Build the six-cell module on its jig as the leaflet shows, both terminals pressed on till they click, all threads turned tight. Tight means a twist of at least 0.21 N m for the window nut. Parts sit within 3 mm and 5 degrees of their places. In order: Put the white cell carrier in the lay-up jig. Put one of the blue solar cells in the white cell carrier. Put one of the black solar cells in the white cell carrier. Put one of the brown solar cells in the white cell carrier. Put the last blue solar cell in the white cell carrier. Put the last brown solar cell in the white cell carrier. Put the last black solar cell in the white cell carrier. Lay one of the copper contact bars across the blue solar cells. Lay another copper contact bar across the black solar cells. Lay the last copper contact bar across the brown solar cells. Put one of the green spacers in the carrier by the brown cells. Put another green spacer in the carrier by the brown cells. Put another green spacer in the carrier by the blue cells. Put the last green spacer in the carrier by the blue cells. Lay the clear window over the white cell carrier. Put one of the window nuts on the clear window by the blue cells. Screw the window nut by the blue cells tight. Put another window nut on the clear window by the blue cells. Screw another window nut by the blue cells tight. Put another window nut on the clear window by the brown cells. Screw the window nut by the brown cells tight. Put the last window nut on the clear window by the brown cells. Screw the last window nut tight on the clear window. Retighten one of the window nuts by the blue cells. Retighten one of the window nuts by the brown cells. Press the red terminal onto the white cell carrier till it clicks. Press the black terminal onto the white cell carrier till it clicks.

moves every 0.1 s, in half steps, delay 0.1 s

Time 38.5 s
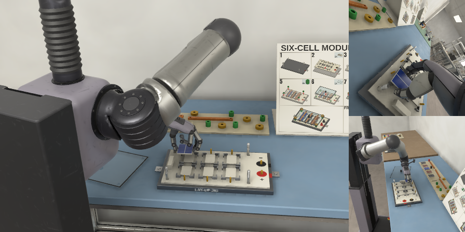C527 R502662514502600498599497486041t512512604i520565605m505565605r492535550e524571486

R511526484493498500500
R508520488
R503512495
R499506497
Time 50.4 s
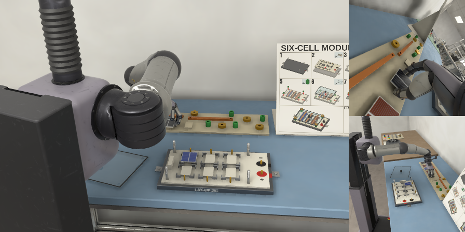C527 R488669571502600500599498484042t513510605i520564606m505564605r492534555e489596510

hold
Ri500498499m500498499r500500497
Ri499497499m500496499
Rr500501498
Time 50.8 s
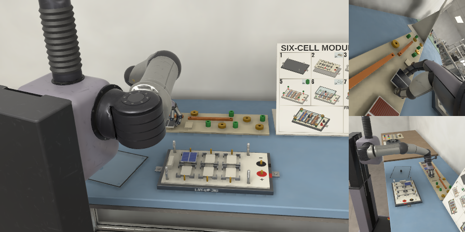C527 R488669571502600500599498484041t513512605i520565605m505566605r492534552e489596510

Rm500497500
hold
hold
R498476499
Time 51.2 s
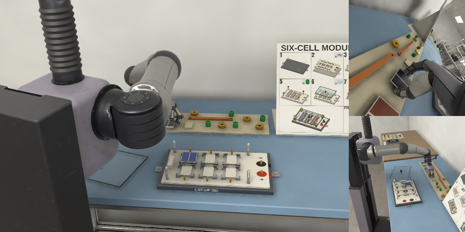C527 R488669571502600500599498484041t513512605i520565605m506565605r492535551e489596510

R499448497500502500500
R501406491500508500500
R505382482500520500500
R513390460500544500500
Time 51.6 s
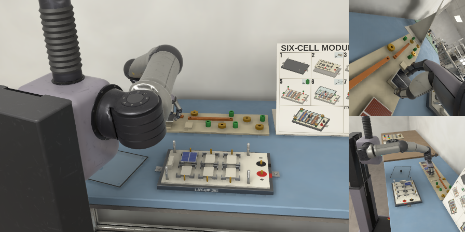C527 R488658570502600500598498480041t513512605i520565605m506565605r492535551e491589509

R520418439500568500500
R526454423498586499500
R530478418498594499500e542486485
R529492416498598499500e549490483
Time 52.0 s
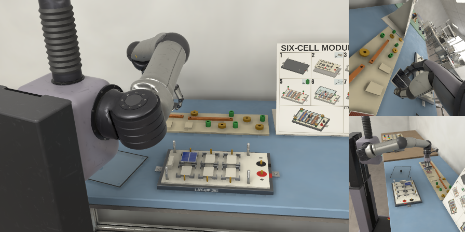C527 R491648560502600500583498444041t513512605i520565605m506565605r492535551e496583507

R530496414498598499500
R530498414497600501500
R530500414497600501500
R530500414497600501500
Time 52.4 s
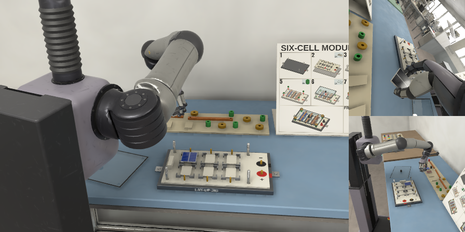C527 R497647546501600498538498407041t513512605i520565605m506565605r492535551e506582502

R529500413497598501500
R529500413500598500500
R529500413500598500500
R529498413499600502500
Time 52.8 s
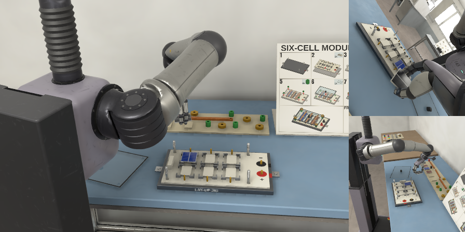C527 R501647534500600498493498400041t513512605i520565605m506565605r492535551e521580493

R529498413499600502500
R529500413499600502500
R529500413497598501500
R529498413497598501500
